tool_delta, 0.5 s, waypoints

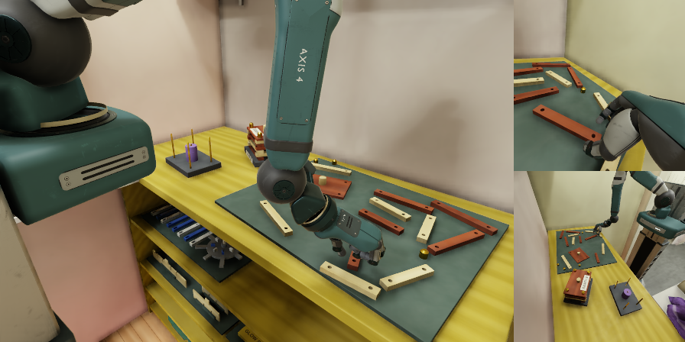R 184 388 453, 20 91 37, 89 -1 -46, 24, tips 15 20 124, 15 73 126, 6 44 74. Base. Camera 424, 0 42 91, 100 1 0

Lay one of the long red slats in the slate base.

R496496508500500500491t500506500i500492500m500500500 B500500500
